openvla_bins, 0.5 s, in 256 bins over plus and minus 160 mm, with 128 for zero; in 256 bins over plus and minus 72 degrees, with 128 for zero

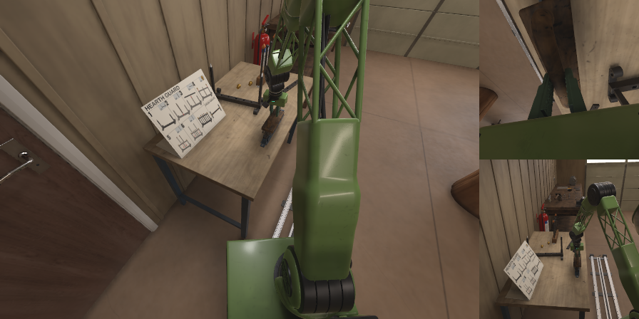R 189 -240 994, 12 55 82, -89 -32 34, 21. Base. Camera 1488, 0 -62 -78

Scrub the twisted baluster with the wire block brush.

151 93 156 128 128 128 0 128 128 128
